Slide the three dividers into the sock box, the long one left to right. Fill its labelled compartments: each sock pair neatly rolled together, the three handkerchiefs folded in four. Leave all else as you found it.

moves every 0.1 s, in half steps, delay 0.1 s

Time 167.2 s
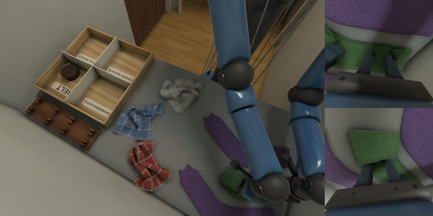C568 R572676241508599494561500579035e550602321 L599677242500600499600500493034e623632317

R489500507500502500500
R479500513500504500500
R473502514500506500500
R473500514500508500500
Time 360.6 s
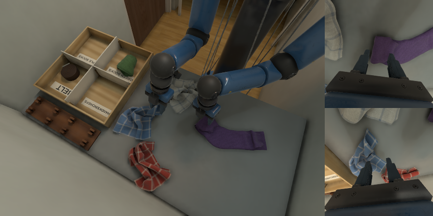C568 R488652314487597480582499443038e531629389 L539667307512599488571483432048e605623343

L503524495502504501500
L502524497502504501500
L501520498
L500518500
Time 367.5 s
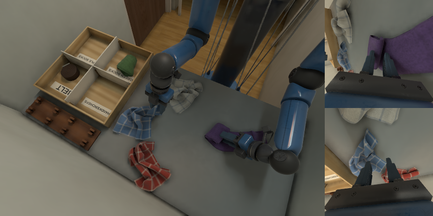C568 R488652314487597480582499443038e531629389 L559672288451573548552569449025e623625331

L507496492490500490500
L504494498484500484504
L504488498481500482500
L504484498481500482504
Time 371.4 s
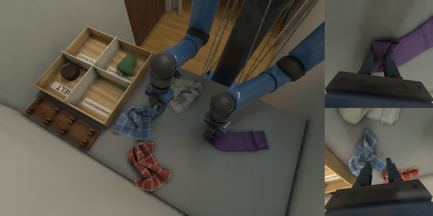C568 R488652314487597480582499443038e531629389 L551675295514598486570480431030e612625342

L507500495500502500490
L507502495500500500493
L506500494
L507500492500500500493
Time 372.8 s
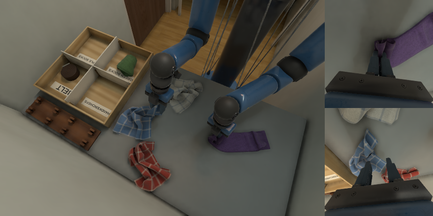C568 R488652314487597480582499443038e531629389 L554673292512599489572484432009e614625341

L502478497511488513500
L505480496513486514500
L505484496513486517500
L505486496512484519500
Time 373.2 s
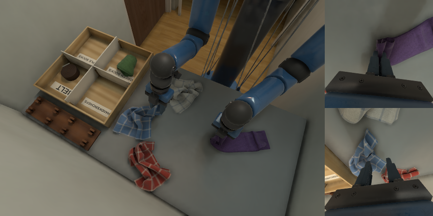C568 R488652314487597480582499443038e531629389 L555669291502600499579498439009e616626340

L507486495511484518500
L510486494511484518500
L510488494512484519500
L510492494512484519500
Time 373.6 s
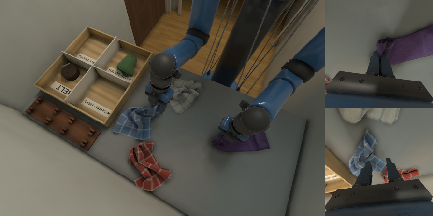C568 R488652314487597480582499443038e531629389 L556666290487599507585514449009e620627340

L510494494512484519500
L511496493510482519500
L513500494507482520500
L514502496506482522500
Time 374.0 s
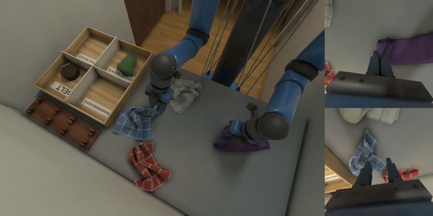C568 R488652314487597480582499443038e531629389 L559665289472595512587531462009e625628343

L515502497506482522500
L518502497507482520500
L518504497507482520500
L515506497506482522500
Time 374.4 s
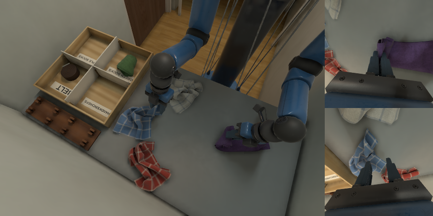C568 R488652314487597480582499443038e531629389 L562665288455589512585546476009e631629348

L514506499506482522500
L514510499504484521500
L514514499502484520500
L514518499502484520500
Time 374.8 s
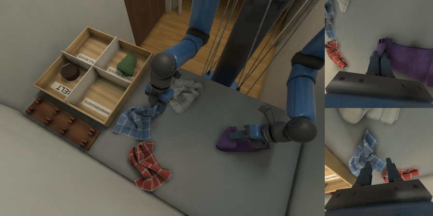C568 R488652314487597480582499443038e531629389 L566667287441580508579560488009e635629355

L513520498503486518500
L507514500502492513500
L503504499500498504500
hold
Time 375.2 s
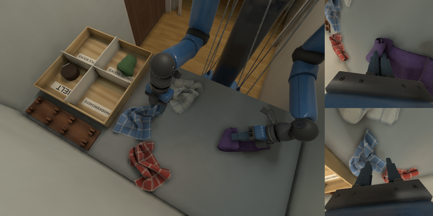C568 R488652314487597480582499443038e531629389 L568671287431573504572569495009e637629359

hold
hold
L503500502
L508502502501500498510
L508502502
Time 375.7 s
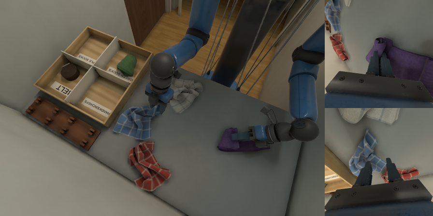C568 R488652314487597480582499443038e531629389 L568671287432573504573568495009e637629360

L504502500500500500511
hold
L502500501500500500506
L504500500
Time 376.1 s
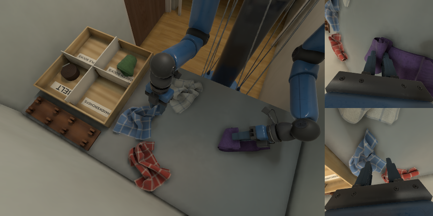C568 R488652314487597480582499443038e531629389 L569671288432573505573568495024e637629360

L505498499501500498504
L507496500499500497500
L507494500
L512496500500500496500
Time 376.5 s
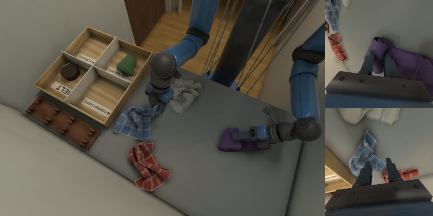C568 R488652314487597480582499443038e531629389 L571671287433574504574567495028e637629360

L514498499500500493503
L514496499500500493500
L516496500500500493500
L514496499500500493500
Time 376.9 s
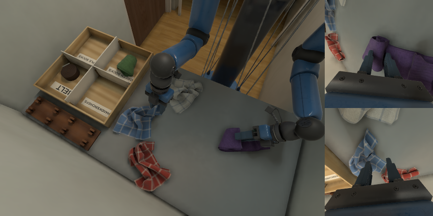C568 R488652314487597480582499443038e531629389 L574670287437577504577563495031e637629360

L512494500499500490505
L507490500498502483500
L504488500499504478504
L504482500498506476500
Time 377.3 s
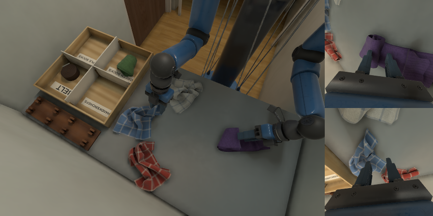C568 R488652314487597480582499443038e531629389 L576668287445583504583555494040e636629359

L503476499499506474504
L498472499499506474500
L497470501498506476500
L497480501497504485500
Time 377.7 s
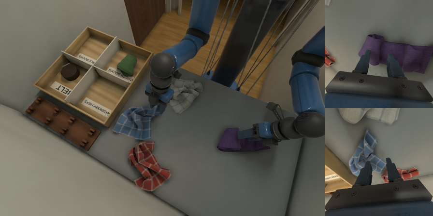C568 R488652314487597480582499443038e531629389 L576663287462592505592538489044e633629352

L500494500
hold
hold
hold
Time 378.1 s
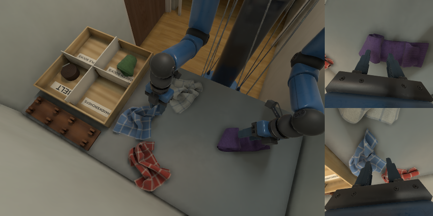C568 R488652314487597480582499443038e531629389 L576661287466594504593534488044e633629352

hold
hold
L500502500
hold
hold
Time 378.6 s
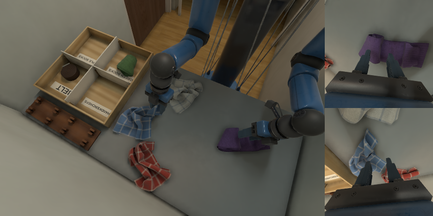C568 R488652314487597480582499443038e531629389 L576662287466594504593534488044e633629352

hold
L481500501497508489500
L463502500494514478500
L459504499493516473500
L462504501493516473503
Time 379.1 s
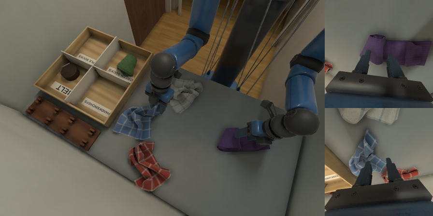C568 R488652314487597480582499443038e531629389 L571662287477597504595523480044e628628346

L467504502493516473500
L472506500492516474500
L477506500492516474500
L482506499493516473503
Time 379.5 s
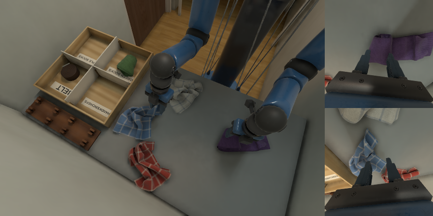C568 R488652314487597480582499443038e531629389 L564664287498600499595502468047e620627341

L487506499491516472500
L493508500492516474500
L496512500495510485500
L497516501497502494500
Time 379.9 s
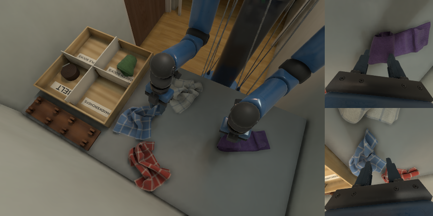C568 R488652314487597480582499443038e531629389 L561666287517598492589481457048e614625339

L499524502
L499528502499500497500
L499532502
L498532499498500499500
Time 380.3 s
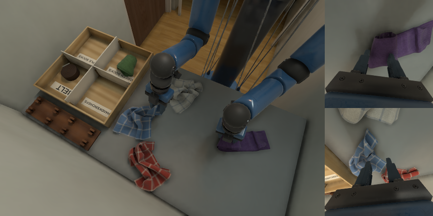C568 R488652314487597480582499443038e531629389 L561671287520598491588478458048e613625339

L500520500
L502506501
hold
hold
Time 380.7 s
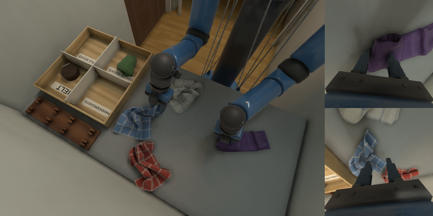C568 R488652314487597480582499443038e531629389 L561675287520597490588478458048e614625340

hold
L500502500
L500504500500500500490
L504504498500500500490
L506500497500500500484
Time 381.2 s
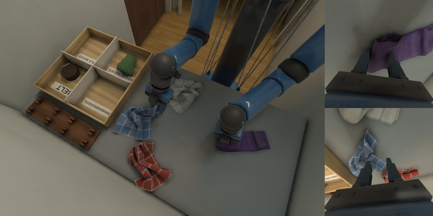C568 R488652314487597480582499443038e531629389 L561675287520597490588478458048e614625340

L509500496
L509500496500500500490
L509500496500500500490
L507500495500500500490
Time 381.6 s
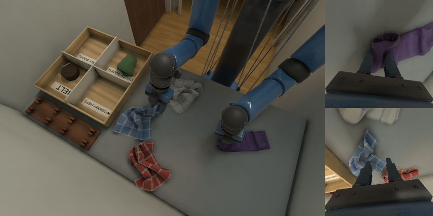C568 R488652314487597480582499443038e531629389 L563675286521597490588477458032e615625340

L507500495502500501490
L509500496502500501490
L509500496500500500490
L509500496500500500490
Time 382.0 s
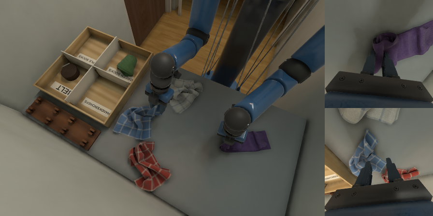C568 R488652314487597480582499443038e531629389 L565674285520597491588478458023e615626340

L508500498500500500490
L505500499500500500493
L503502499500500500493
L500504500500500500495
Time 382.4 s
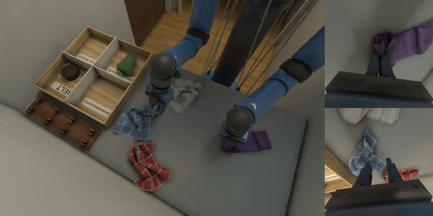C568 R488652314487597480582499443038e531629389 L566674285520597491588478458010e616626340

L500502500500500500495
hold
hold
L493492500501494505500
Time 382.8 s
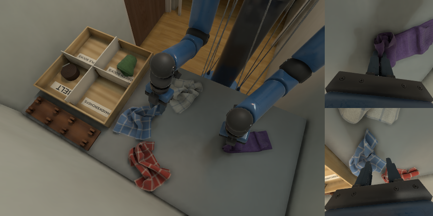C568 R488652314487597480582499443038e531629389 L566674285521597491588477458009e616626340

L486482501503488511500
L481478501503486511500
L478480501503486511500
L478482501505486512500
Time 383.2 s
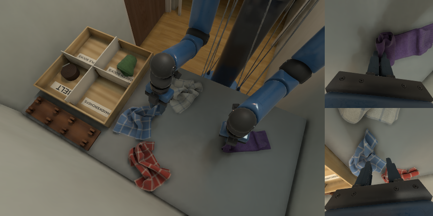C568 R488652314487597480582499443038e531629389 L562670285514599494593485466009e615625339

L478484501504486514500
L477484500503484515500
L474486501504484516500
L474488501504484516500
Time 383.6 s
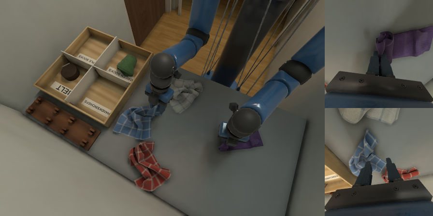C568 R488652314487597480582499443038e531629389 L557667285503600498597497477009e614625337

L474488501503484515500
L472490500504484514500
L473492498504484514500
L485496498501490510500
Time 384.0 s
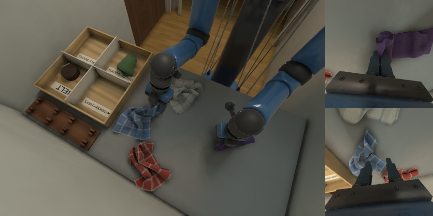C568 R488652314487597480582499443038e531629389 L551665285493600501599508489009e614625336

L496498500
hold
hold
L510494503499494509500
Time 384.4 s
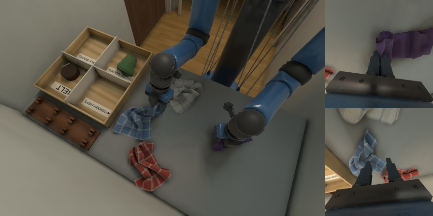C568 R488652314487597480582499443038e531629389 L550665285491600500599509490009e614625337

L520490505502486517500
L524492507502484520500
L524494507501486522500
L524496507500486521500
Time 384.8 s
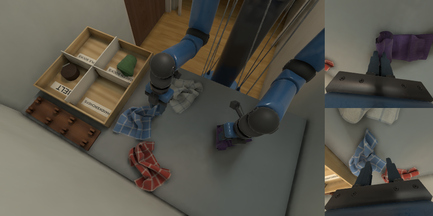C568 R488652314487597480582499443038e531629389 L555663286477597500597523501009e622627342

L524498507500484521500
L524500507499482522500
L525502505497480521500
L527504506495478520500
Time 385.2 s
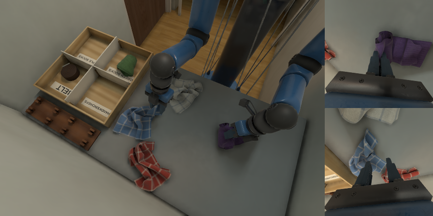C568 R488652314487597480582499443038e531629389 L560663288462592494591539513008e632629351

L527506506495478520500
L524508507495478520500
L522510506495480520500
L520514505495482520500
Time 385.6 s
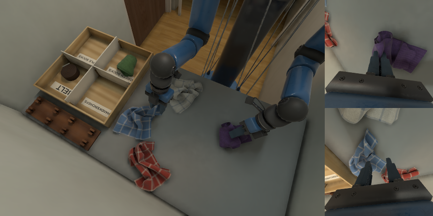C568 R488652314487597480582499443038e531629389 L566665289450585484581553525008e640628363

L518516506494484518500
L514520504494486515500
L512522503495488513500
L508514502497492510500
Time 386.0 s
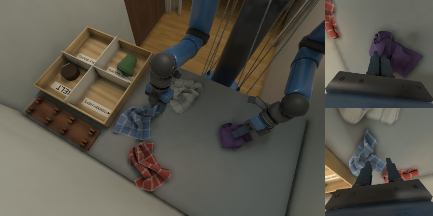C568 R488652314487597480582499443038e531629389 L569669290442578475571563531008e646627372

hold
hold
hold
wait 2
L499502506500502500500
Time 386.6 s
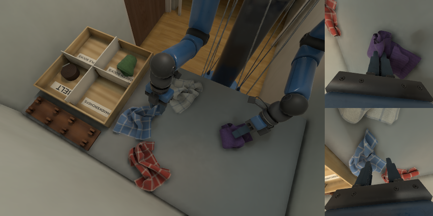C568 R488652314487597480582499443038e531629389 L569669290441577474570564532008e646626373

L498504511499506502500
L498504511499506502500
L500502507499506502510
L501502505
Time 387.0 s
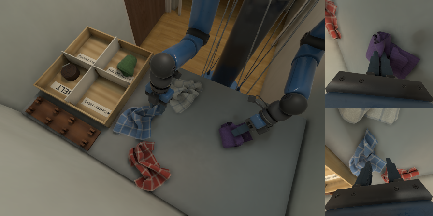C568 R488652314487597480582499443038e531629389 L569670292440576476571565528008e647626374

L501502503500502500512
L502502501
L503500499500500500505
L504498500
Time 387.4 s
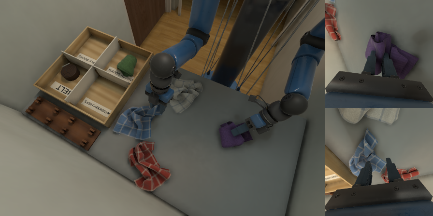C568 R488652314487597480582499443038e531629389 L570671292439576476571565528025e647626375

L503498502501502498505
L503498502
L506494501501502498500
L512494503501504494500
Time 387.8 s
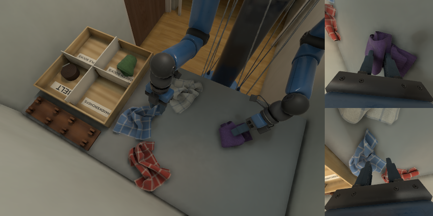C568 R488652314487597480582499443038e531629389 L571670293440577478572564527030e647626375

L516492505504504489504
L516490505505504487500
L514488504504506486505
L510486503506506482500
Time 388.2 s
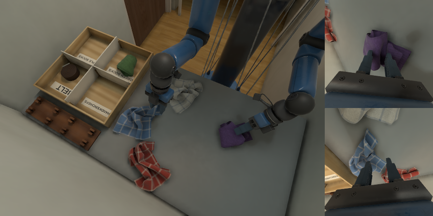C568 R488652314487597480582499443038e531629389 L574668294447583482578556526039e645626373

L505482503506508478504
L500478500507510476500
L497476498507508476505
L493474496507508476500
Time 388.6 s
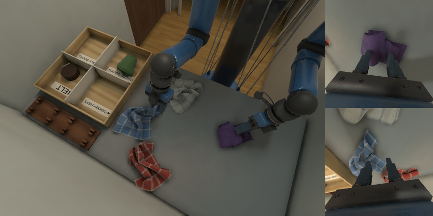C568 R488652314487597480582499443038e531629389 L575663294461591489588541523048e641628365

L490474497508508479500
L492482498505506487500
hold
hold
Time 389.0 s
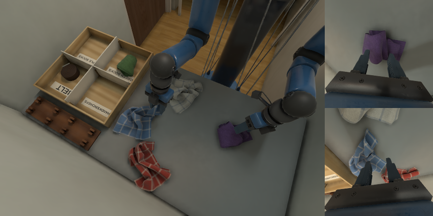C568 R488652314487597480582499443038e531629389 L573660293470595494593531521048e637629357

hold
R500494500 L500494500
R500480500e500482500 L500482500e500482500
R500466500e500464500 L500466500e500464500
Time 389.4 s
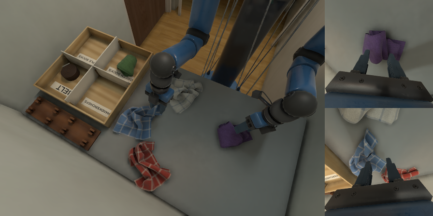C568 R488650314487597480582499443038e531628388 L573658293470595494593531521048e637628357

R500458500e500456500 L500458500e500456500
R501462503e502458501 L502462501e502458501
R500472500e502470501 L502472501e502470501
R500490500
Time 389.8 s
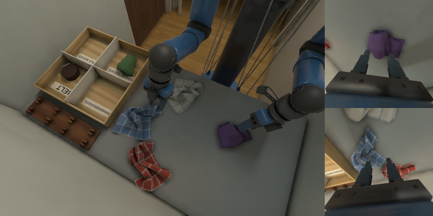C568 R488642314487597480582499443038e531619389 L573650293470595494593531521048e637619358

hold
hold
hold
hold
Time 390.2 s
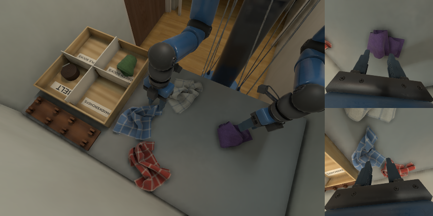C568 R488642314487597480582499443038e531619389 L573650293470595494593531521048e637619358

L480514498501502487500
L465530493503504474503
L460534493505504471500
L465534493505504471504
